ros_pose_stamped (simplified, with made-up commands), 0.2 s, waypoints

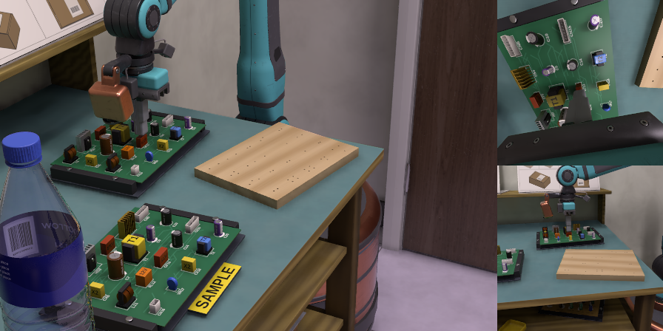R 601 97 909, 1 0 -100, -20 98 0, 0. Camera 1655 1109 1582, -72 -52 -46, -58 82 -2
pose: {position: {x: 0.6013, y: 0.0969, z: 0.9090}, orientation: {x: -0.102, y: 0.995, z: -0.002, w: 0.003}}
gripper: {position: 0.0000}

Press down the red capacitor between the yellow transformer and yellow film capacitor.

pose: {position: {x: 0.5915, y: 0.0953, z: 0.9342}, orientation: {x: -0.102, y: 0.995, z: -0.002, w: 0.004}}
